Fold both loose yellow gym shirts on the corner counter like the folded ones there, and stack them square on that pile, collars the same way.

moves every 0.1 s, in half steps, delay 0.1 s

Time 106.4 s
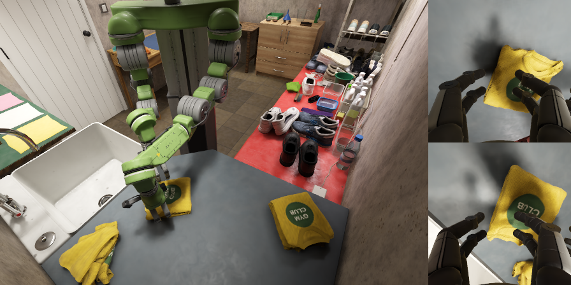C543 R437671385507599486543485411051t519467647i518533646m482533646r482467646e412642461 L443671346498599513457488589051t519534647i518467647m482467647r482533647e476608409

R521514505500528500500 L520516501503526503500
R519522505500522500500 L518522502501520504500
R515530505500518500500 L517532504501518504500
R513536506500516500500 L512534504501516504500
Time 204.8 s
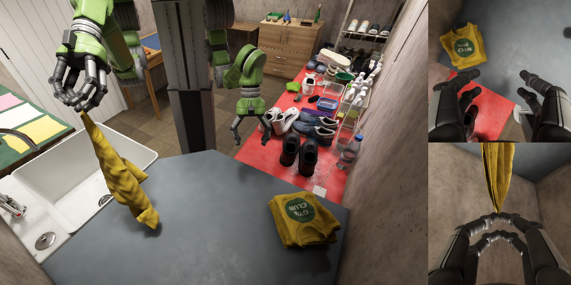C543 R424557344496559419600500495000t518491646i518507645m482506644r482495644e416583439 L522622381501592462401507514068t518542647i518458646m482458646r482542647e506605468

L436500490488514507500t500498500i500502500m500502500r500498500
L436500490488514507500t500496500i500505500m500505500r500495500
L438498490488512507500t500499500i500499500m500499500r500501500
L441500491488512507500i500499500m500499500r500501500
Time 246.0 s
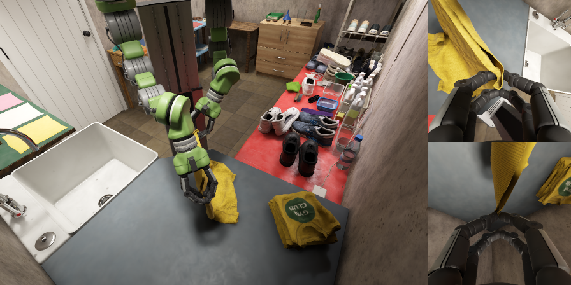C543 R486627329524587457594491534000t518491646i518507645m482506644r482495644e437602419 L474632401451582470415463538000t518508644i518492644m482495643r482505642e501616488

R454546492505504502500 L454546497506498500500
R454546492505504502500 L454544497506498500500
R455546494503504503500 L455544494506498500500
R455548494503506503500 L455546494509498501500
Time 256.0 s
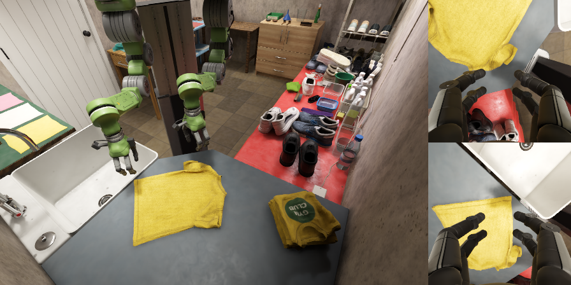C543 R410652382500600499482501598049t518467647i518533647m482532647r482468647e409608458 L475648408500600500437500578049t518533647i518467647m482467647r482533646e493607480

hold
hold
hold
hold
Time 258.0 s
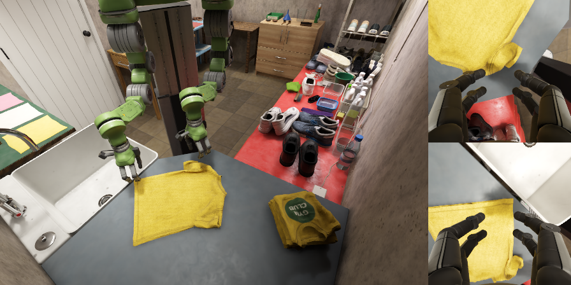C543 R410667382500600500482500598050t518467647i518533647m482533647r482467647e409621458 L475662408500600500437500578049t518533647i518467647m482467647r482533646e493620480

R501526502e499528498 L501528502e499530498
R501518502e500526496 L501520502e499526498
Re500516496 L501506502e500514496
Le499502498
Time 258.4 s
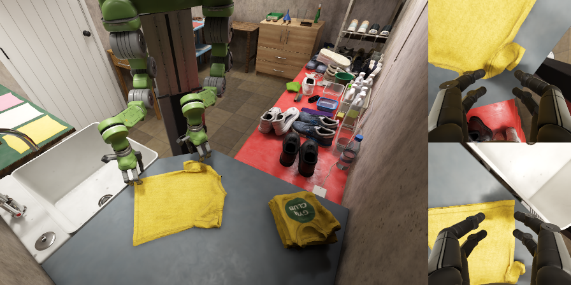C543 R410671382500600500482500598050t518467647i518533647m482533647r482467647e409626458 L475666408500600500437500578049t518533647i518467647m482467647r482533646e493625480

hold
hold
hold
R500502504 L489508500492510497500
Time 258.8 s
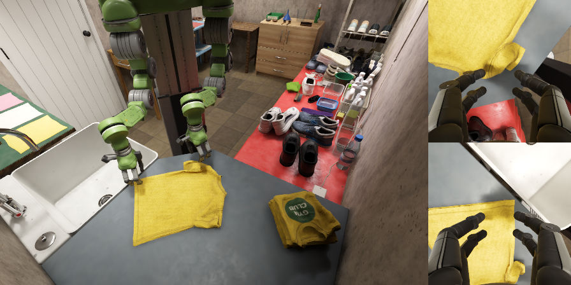C543 R410671383500600500482500598050t518467647i518533647m482533647r482467647e409626458 L475666408500600500437500578049t518533647i518467647m482467647r482533646e493625480

R497506508 L478516500486518492500t500499500i500501500m500501500r500499500
R495508510 L474520499484520491500
R496508512500498500500 L476520499484520491500
R497510514 L478520500484520491500
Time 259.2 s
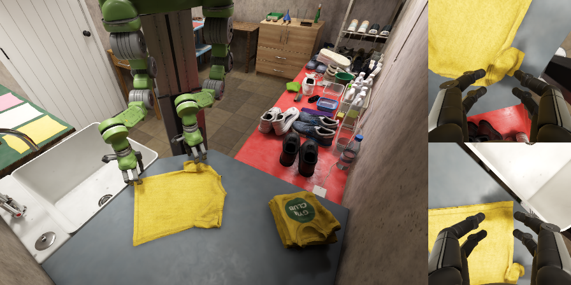C543 R409672384500600500482500598050t518467647i518533647m482533647r482467647e409626459 L470670407505599490448511585048t518532647i518468647m482468647r482532646e491629483

R497510514500498500500 L481520501484520491500i500502500m500501500r500499500
R497510514 L485520499484522493500t500499500i500501500
R495512515501498502500 L489522500484522493500
R495512515 L493522503484520493500
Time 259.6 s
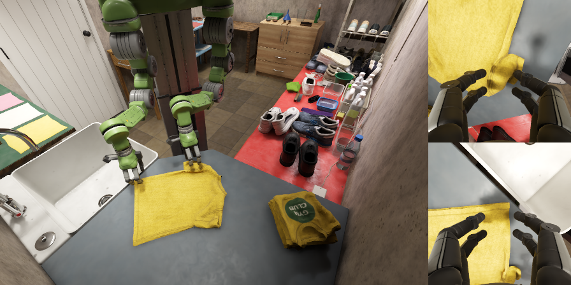C543 R408675386500600500480500598050t518467647i518533647m482533647r482467647e408627462 L467674406508597478463524590047t518532647i518469647m482469647r482531647e491635487

R495512515500498500500 L495520504484518493500
R495512515 L497520503490512495500
R494510513500498500500t500501500i500499500m500499500r500501500 L499520503495504498500
R496510512 L501522502
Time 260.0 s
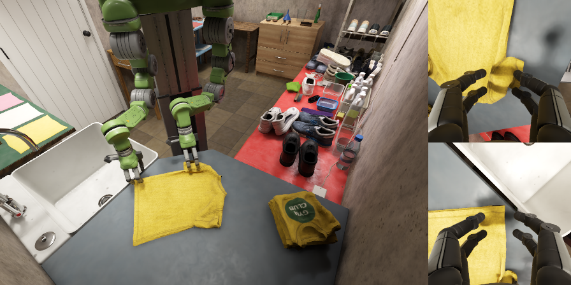C543 R407678389500600500479500598049t518467647i518533647m482533647r482467647e408629465 L466679406510594468474533591046t518531647i518469647m482469647r482531647e492640492

R496510512500498500500 L501522502
R497508510 L501520504498500501500
R497506510 L501518504
L499510503
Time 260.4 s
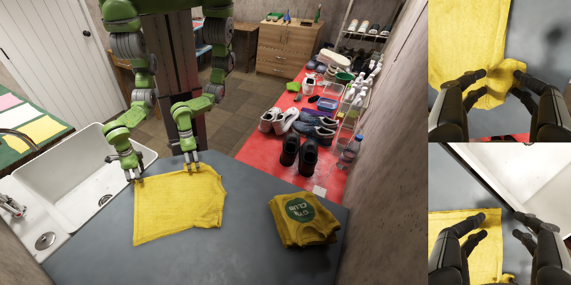C543 R406680391500600500478500597048t518468647i518532647m482532647r482468647e408630467 L466684406510594468474534590046t518531647i518469647m482469647r482531647e492641494

hold
hold
L501502502
Lt500502501
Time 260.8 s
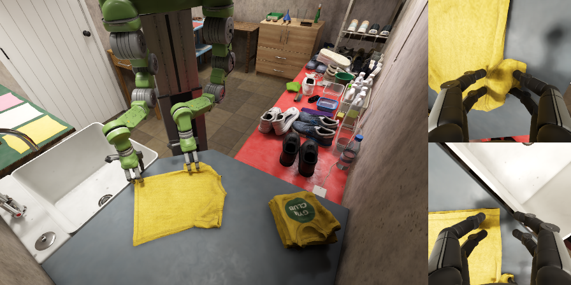C543 R406680391500600500478500597048t518468647i518532647m482532647r482468647e408630467 L466684406510594467474534590045t518530646i518469647m482469647r482531646e493642494

Lr500501501
L501502504499496498500
L501502508499490498500
L500504511498486501500r500502500
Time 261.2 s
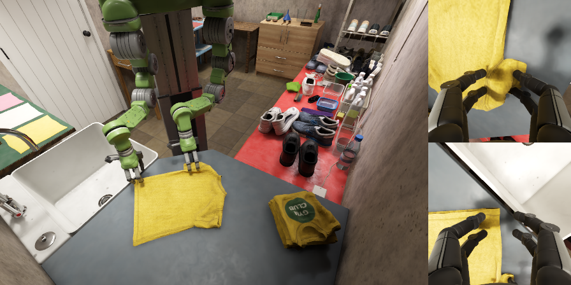C543 R406680391500600500478500597048t518468647i518532647m482532647r482468647e408630467 L466684406511594467473534590045t518530647i518469647m482469647r482530647e492641494

L501504513500484500500t501503500
L502502516500480500500
L502502516500478500500
L502502516500478500500t500504501
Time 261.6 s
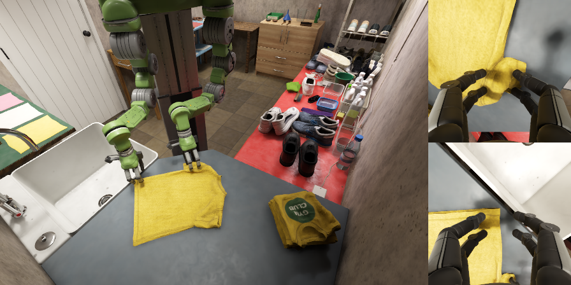C543 R406680391500600500478500597048t518468647i518532647m482532647r482468647e408630467 L466684409515594469459534585045t519530646i518469647m482469647r482530646e492641495

L503502518500476500500r500503501
L503502518500476500500
L500502517500478500500t499504501
L501504514501482497500r500503500
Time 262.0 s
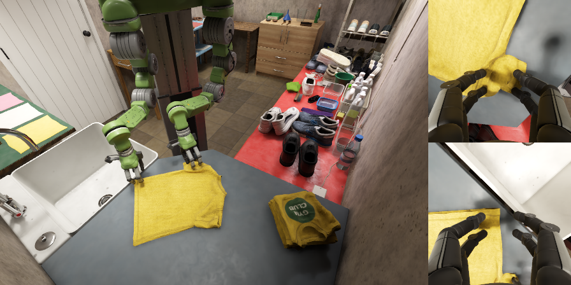C543 R406680391500600500478500597048t518468647i518532647m482532647r482468647e408630467 L466684411519594471447535577046t519531647i518469647m482469647r482531647e492640495

L501504513501484497500
L501502513503488501500t500504500
L499498513509494507500
L494492513513498510500
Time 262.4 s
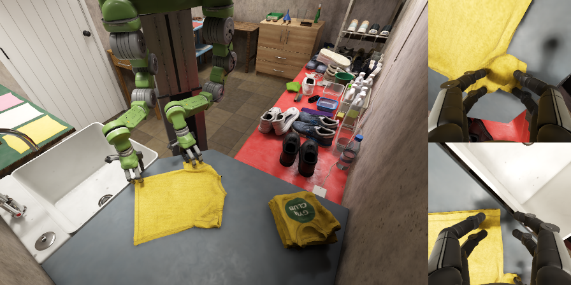C543 R406680391500600500478500597048t518468647i518532647m482532647r482468647e408630467 L466684414521594475439533572047t518532647i518469647m482469647r482532647e491639495

L492486514516498513500r500501500
L492484514516498513500i500502500m500502500r500499500
L494486511513498512500t500495499i500507498m500507498r500493498
L495490508510498509500t500490498i500513497m500513497r500487497e498494490
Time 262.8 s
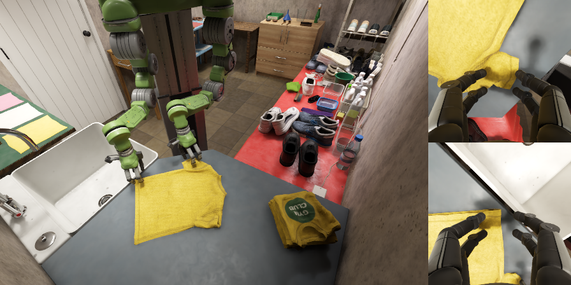C543 R406680391500600500478500597048t518468647i518532647m482532647r482468647e408630467 L464682416512598486436519574048t518535647i518470647m482470647r482533647e491637492

L498494505t500499500i500501500m500501500r500499500e500500494
Lt500502501i500493502m500493502r500504502e499500498
Lt500503501i500491502m500491502r500506502
hold
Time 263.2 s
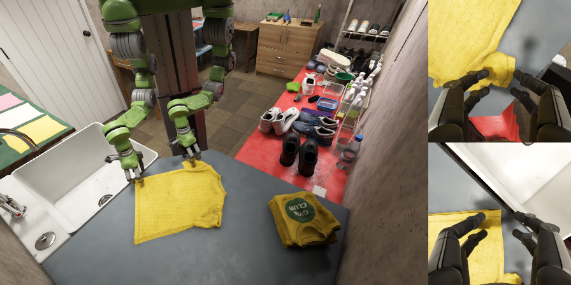C543 R406680391500600500478500597048t518468647i518532647m482532647r482468647e408630467 L463681417510599489435514574043t518531646i518472647m482472647r482529647e491636491

R501502504i500499500 L498500505503504501500i500499500m500499500
R504506505 L488504509506508504500
R504508505t500502499i500497499m500497499r500504499 L485506510509510507500t500499500r500499500
R504508505t500506499i500492498m500491498r500509498 L485506512510510509500
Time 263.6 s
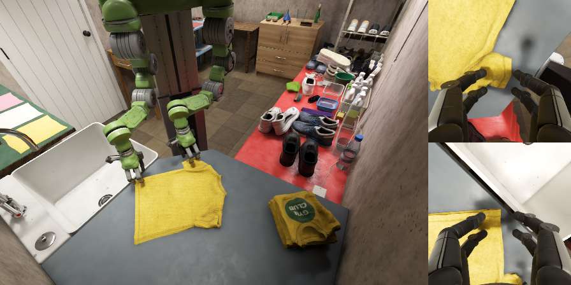C543 R406682392500600500478500597046t518469646i518531646m482531646r482469647e408631468 L461682418507600493438510578046t518531647i518469647m482469647r482531647e490636490

R504508505500502500500t500501500i500498500m500498500r500502500 L488506509510510509500
R504510505t500504499i500494499m500494499r500505499 L492508507509510507500
R501510504t500498501i500503501m500504501r500496501 L496510506507510506500
R501510504 L498512505503506503500
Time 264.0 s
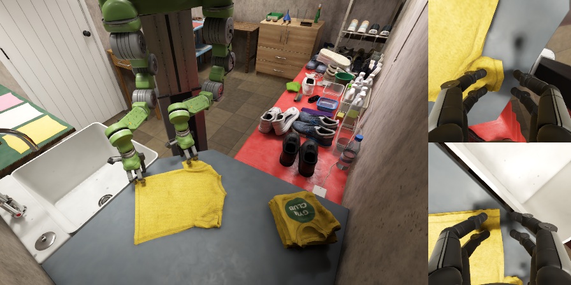C543 R407684392500600501479499598037t518472646i518526646m482526646r482474646e408631468 L459683420501600499443502582045t518530647i518469647m482469647r482530647e490635489

R501510504m500504501 L499512503
R501510504 L499512503500504500500
R501512502 L499512503
R501512502 L500514504500504500500
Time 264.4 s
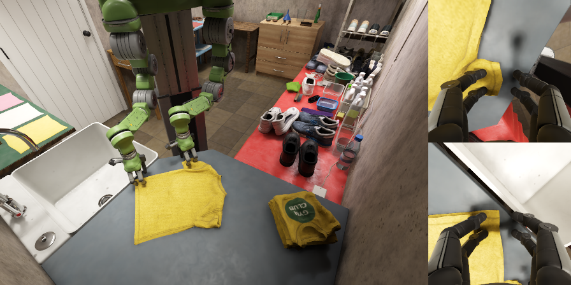C543 R407686392500600500479500598043t518470647i518529646m482530646r482470646e408632469 L459686420501600500446500584045t518530647i518469647m482469647r482530647e490636489

R501512504 L501512502
hold
Rt500502500i500497500m500497500r500502500 Lt500498500i500503500m500502500r500497500
Rt500506499i500492498m500492498r500508499 Lt500494499i500509499m500509499r500490498
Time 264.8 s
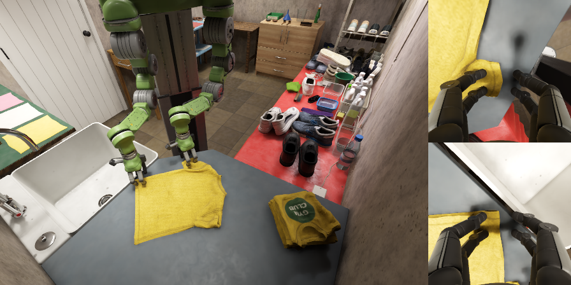C543 R407687392500600499479501598043t518471646i518530646m482530646r482471646e408633469 L459687420501600499447501585045t518530647i518469646m482470646r482530647e490636489

Rt500509498i500487497m500486497r500513498 Lt500489497i500516496m500516496r500483495
Rt500509498i500488497m500488497r500512497 Lt500488497i500518495m500518495r500482495
Rt500509498i500490497m500489497r500512497 Lt500494500i500509499m500509499r500493499
Rt500506500i500496500m500496500r500505500 Lt500507503i500490504m500490504r500511504
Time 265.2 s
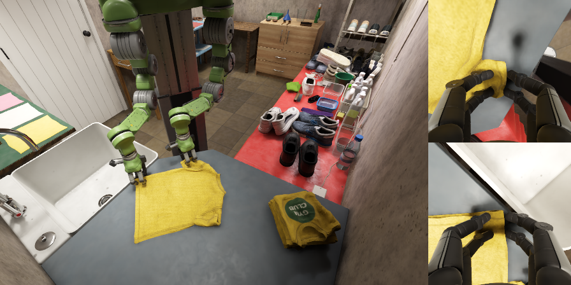C543 R407687392500600499478501598020t518480644i518516643m482515643r482484643e408633469 L459688420501600500447501585017t518518644i518485643m482486643r482513643e490637489

Rt500502501i500501501m500501501r500500501 Lt500510503i500485505m500484505
Ri500503502m500503502r500497502 Lt500511502i500484504m500483504
Ri500503502m500503502 Lt500507501i500487503m500486503r500506501
Ri500503502m500503502r500497502 Lt500502501i500489503m500488503
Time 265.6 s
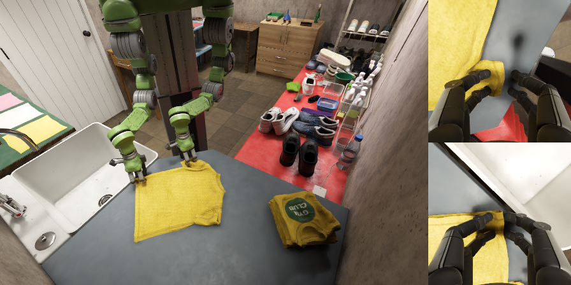C543 R407687392500600499478501598019t518481645i518516644m482516644r482484644e408633469 L458687420500600499447501585036t518528647i518476646m482476646r482524646e490636489

Rt500499501 Lt500498500i500499501m500499501r500498500
Rt500497502i500504501m500504501r500495502 Lt500492498i500509498m500509498r500489497
Rt500495502i500506501m500506501r500492502 Lt500486496i500519495m500518495r500480494
Ri500506501m500506501r500491502 Lt500498500i500502500m500501500r500499500
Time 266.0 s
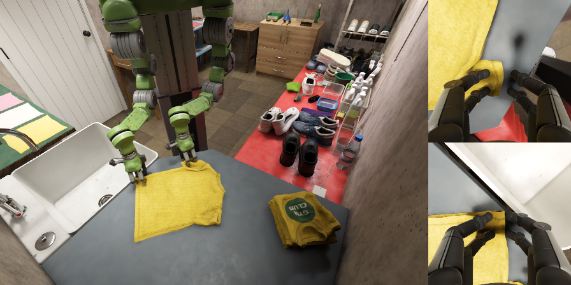C543 R407687392500600499478501598023t518481645i518520646m482520646r482483645e408633469 L459687420501600499447501585024t518521645i518481645m482481644r482516644e490636489

Rt500493502i500505501m500506501r500491502 Li500493502m500494502r500509502
Rt500492502i500505501m500506501r500491502 Lt500506502i500488503m500489503
Rt500492502r500491502 Lt500506501i500489503m500490503
Rt500492502r500492502 Lt500505501i500490503m500490503r500503501
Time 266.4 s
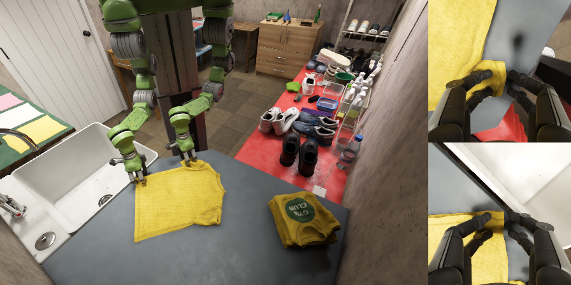C543 R407687393500600499479501598030t518478646i518524647m482524646r482479645e408633469 L458687420500600499447501585028t518523646i518479645m482479645r482523646e490636489

Rt500500501i500496499m500497500r500500501 Lt500499500i500499501m500499501r500498500
Rt500505499i500489497m500491498r500507499 Lt500492499i500508499m500507499r500491498
Rt500509497i500484495m500485495r500513496 Lt500486496i500516495m500516495r500483494
Rt500508498i500487496m500487496r500513497 Lt500486495i500519493m500518494r500481493
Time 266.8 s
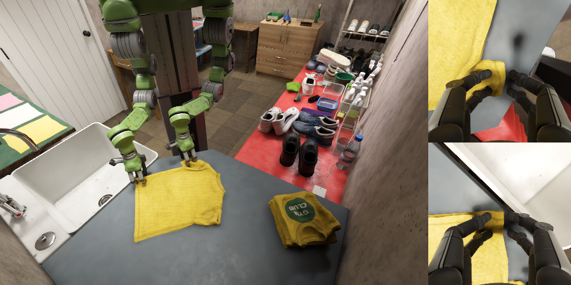C543 R407687392500600499478501598023t518480645i518519645m482519646r482481645e408633469 L458687420501600499447501585023t518521646i518481645m482481645r482519645e490636489

Rt500507498i500491497m500490497r500510497 Lt500495499i500506499m500506499r500494499
Rt500504501i500497500m500496500r500504500 Lt500502502i500496503m500496503r500504503
Rt500502501i500500501m500500501r500500501 Lr500506504
Rt500499502i500502502m500502502r500498502 Lt500504502i500494503m500494503r500505503
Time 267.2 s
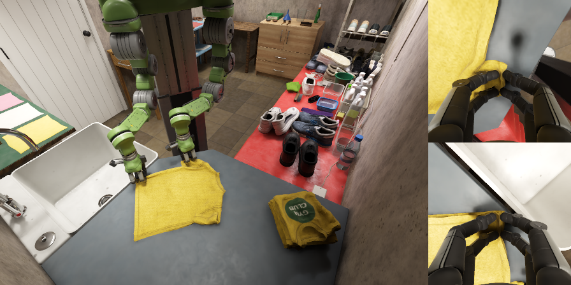C543 R407687392500600500478500598005t518488643i518509642m482509643r482491643e409633469 L459688420500600500447500585006t518513644i518491643m482490643r482511643e490637489

Lt500505502i500493503m500493503r500505502
Ri500502501m500502501 Lt500504503i500492504m500492504r500505503
Rt500501501i500500501m500499500r500500501 Lt500501502i500495503m500495503r500502502
Rt500504500i500495499m500494498r500505499 Lt500499500i500501501m500500501r500497500
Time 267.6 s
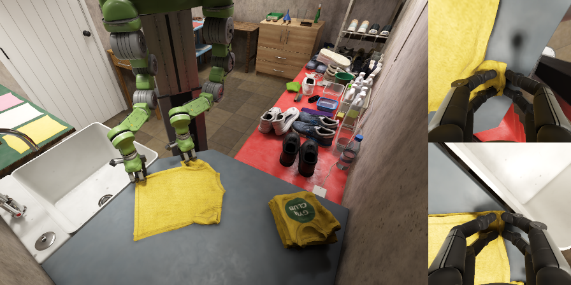C543 R407687392500600499478500598007t518487644i518511644m482511644r482490644e408633469 L458687420500600500447500585013t518516646i518487645m482487645r482515646e490636489

Rt500506498i500492497m500492497r500507497 Lt500492497i500511496m500510497r500487495
Rt500504499i500494498m500494498r500506498 Lt500490496i500515495m500514495r500484494
Rt500501501i500499500m500498500r500502500 Lt500494498i500509497m500509497r500491496
Rt500499501i500501501m500500501r500500501 Lt500498500i500503500m500504500r500497499
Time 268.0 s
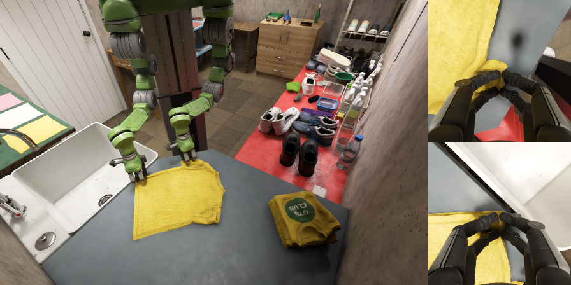C543 R407687392500600500478500598001t518491644i518507643m482508644r482492644e408633469 L459687420501600500447500585001t518510644i518494643m482492643r482508644e490636489

Rt500502500i500496499m500495499r500504499 Lr500496499
Ri500497499m500495499
Rt500506498i500492497m500491496r500509496 Lt500494498i500508497m500509497r500491497
Rt500509497i500489495m500487494r500513494 Lt500493497i500509496m500510496r500489496
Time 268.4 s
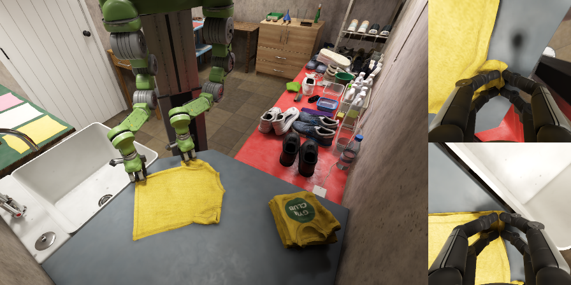C543 R407687392500600500478500598000t518491644i518507644m482508645r482492644e408633469 L459687420501600500447501585001t518510645i518494644m482492644r482508644e490636489

Rt500514494i500481490m500480489r500521490 Lt500488494i500516492m500517492r500483491
Rt500516492i500477487m500476487r500524487 Lt500486493i500519490m500520490r500480489
Rt500521488i500471481m500470481r500530481 Lt500479488i500528482m500529482r500471481
Rt500522488i500469480m500468480r500531480 Lt500477487i500531480m500532480r500468479
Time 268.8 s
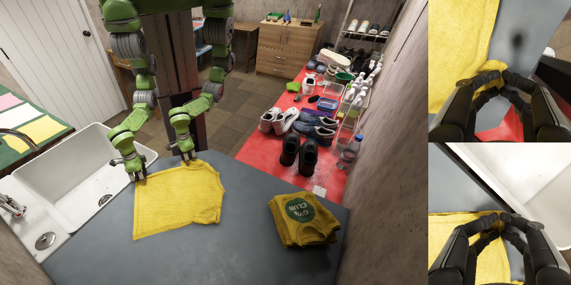C543 R407687392500600500478500598000t518492644i518507644m482508644r482492644e408633469 L459687420501600500447501585000t518510645i518494644m482493644r482507644e490636489

Rr500532480 Li500531479m500532479
Lr500468478
Rt500522487m500468479
hold
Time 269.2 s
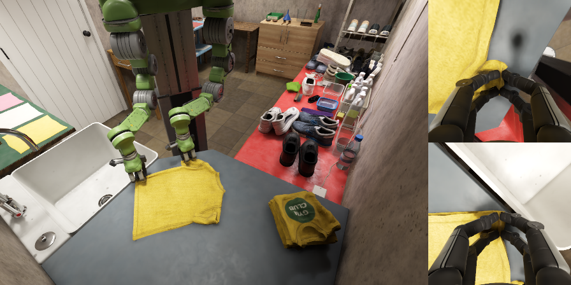C543 R407687392500600500478500598000t518492644i518507644m482508644r482492644e408633469 L459687420501600500447501585000t518509645i518494644m482493644r482507644e490636489

hold
L500504504
R500504504 L500496504500502500500
R500500504 L501488504500504500500
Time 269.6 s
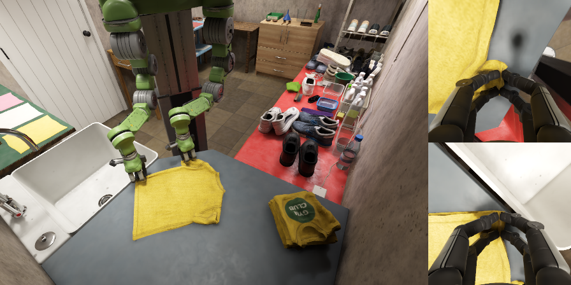C543 R407687392500600500478500598000t519492644i518507644m482508644r482492644e408633469 L459687420501600500447500585000t518509645i518494644m482493644r482507644e490636489

R500498504 L502478499500506500500
R501494502500500500500 L500472496500508500500
R502490499 L502472495500508500500
R501488497 L503470492500508500500
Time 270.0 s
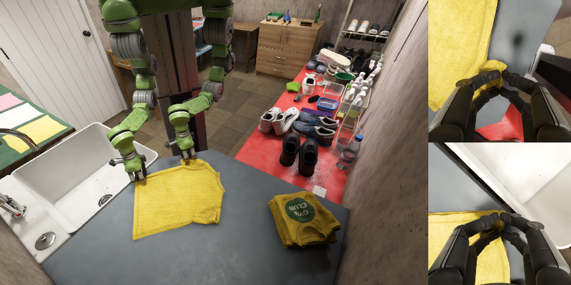C543 R407686392500600500478500598000t519492644i518507644m482508644r482492644e408633469 L459683419501600500451500587000t518509645i518494644m482493644r482507644e490635488

R502486495 L504468488500510500500
R502486493 L505466485500510500500e495490482
R503486492500498500500 L505466481500510500500e495490481
R503488490 L506468476500510500500e494486474
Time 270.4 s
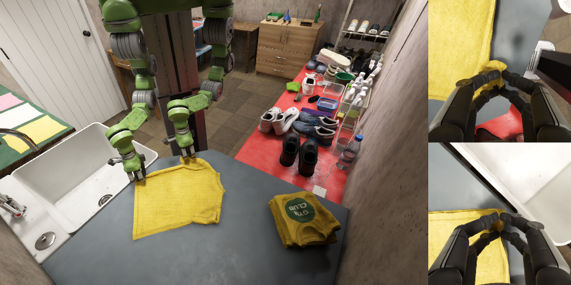C543 R408683390500600500478500598000t519492644i518507644m482508644r482492644e408631466 L460675415500600500459500591000t518509645i518494644m482493644r482507644e489632484

R505488490 L506468472500510500500
R504488488 L509470469500512500500
R505488485 L510472466500512500500
R506488483500498500500 L512476463500512500500
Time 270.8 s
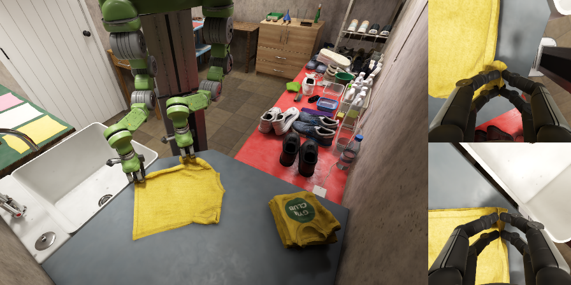C543 R408681387500600500478500597000t519492644i518507644m482508644r482492644e409630464 L461669409500600500466500594000t518509645i518494644m482493644r482507644e488629479

R505488481 L512480459498512501500
R505492481 L513484456497512499500
R507494480 L512488454499512498500
R507494480498498501500 L512492454500512500500
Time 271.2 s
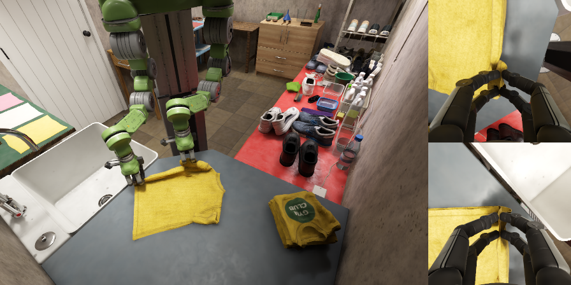C543 R410679382500600501477499597000t519492644i518507644m482508644r482492644e409629458 L464665398501600500475500597000t518509645i518494644m482493644r482507644e486624468

R505496481 L512498454498512501500
R506498483 L513502456498512501500
R506500483 L512506459498514501500
R504500483500498500500 L513510461498512501500
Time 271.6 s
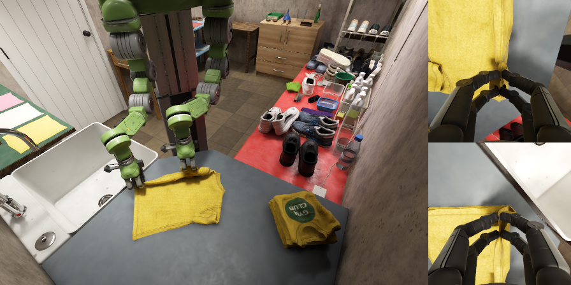C543 R411679377500600500476500597000t519492644i518507644m482508644r482492644e409629454 L466666388501600500485500599000t518509645i518494644m482493644r482507644e486622460

R505502485 L510516466498512501500
R506504487 L509518469498512501500
R505504490 L510522470497512499500
R505504490 L510524475497510499500
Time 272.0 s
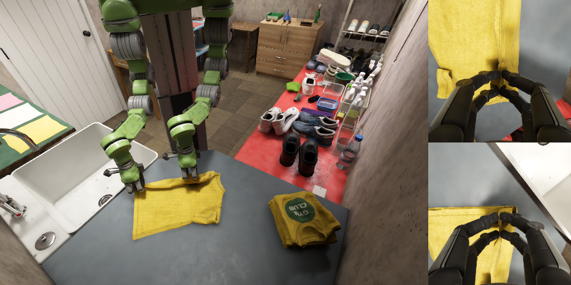C543 R411680374500600500475500597000t519492644i518507644m482508644r482492644e409629451 L468669380500600500493500600000t518509645i518494644m482493644r482507644e486621455

R503508492 L507526480500510500500
R502508493500498500500 L505524485500510500500
R502506495 L504524488498510501500
R503506497 L503526492498508501500
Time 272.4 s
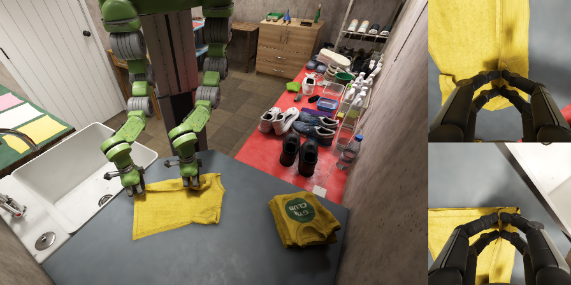C543 R412682372500600501474499597000t519492644i518507644m482508644r482492644e409629448 L470676375501600500501500600000t518509645i518494644m482493644r482507644e486621450

R502506499 L502526495498508501500
R501506502 L503522497498508501500
R501506502 L504520500498506501500
R501506502 L501518502500506500500
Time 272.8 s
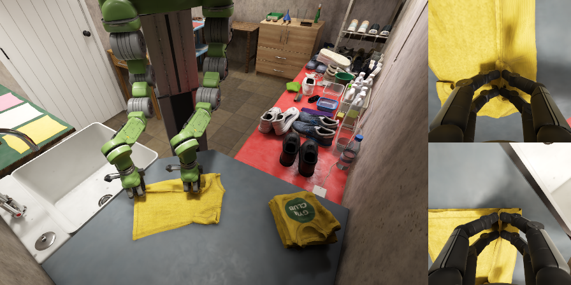C543 R412684371500600500474500597000t519492644i518507644m482508644r482492644e409630448 L470681374500600500506500600000t518509645i518494644m482493644r482507644e487621450

L501510502
hold
L501500504498500501500
hold
